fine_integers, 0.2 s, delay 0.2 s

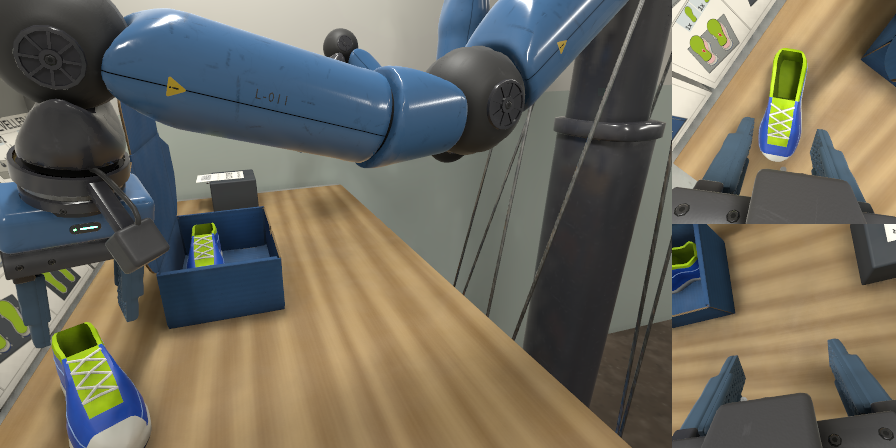R 427 -241 179, 47 15 -87, 0 -99 -17, 81. L 715 270 134, 23 -25 -94, -89 -44 -10, 56. Base. Camera 576 614 322, -23 -91 -35, -96 26 -3
42735,-24082,17872,-28850,647,-7234,8081,71468,27014,13420,25462,-16051,5088,5586,0,0,0

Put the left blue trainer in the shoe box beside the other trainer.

42640,-24161,17899,-28838,649,-7242,8081,71796,26598,12252,25483,-16066,5107,7386,15,7,0
